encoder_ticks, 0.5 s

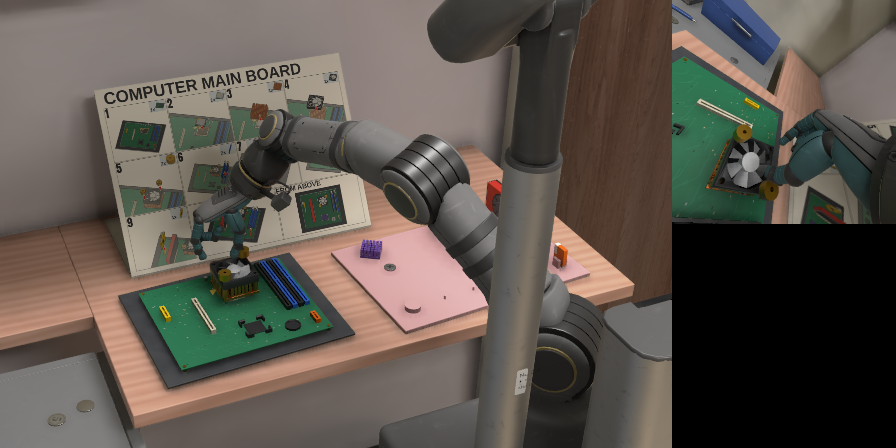R joints -43 41 -32 74 60 58 -78, 533 290 945, 0 0 -100, 32 95 0, 21, tips 11 16 104, 12 62 106, 6 37 62. Torso joints 502. Base. Camera -779 674 1831, 78 -34 -52, -40 -92 1
1556,2512,1678,2888,2732,2705,1161,21,11,16,104,12,62,106,6,37,62,502,0,0,2048

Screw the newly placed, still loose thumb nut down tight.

1617,2515,1693,2886,2745,2787,1157,23,12,15,105,12,63,106,6,37,62,502,0,0,2048
